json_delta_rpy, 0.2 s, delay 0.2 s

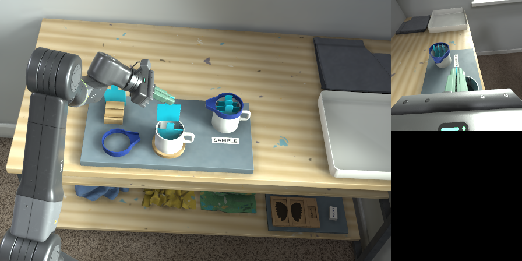R 673 -29 229, 40 -74 -55, -88 -48 0, 1. Base. Camera -317 -524 1512, 57 23 -79, 47 -88 9

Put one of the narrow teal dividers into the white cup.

{"arm": {"position": {"x": -0.2, "y": -0.7, "z": -19.0}, "grip": 0.00}}
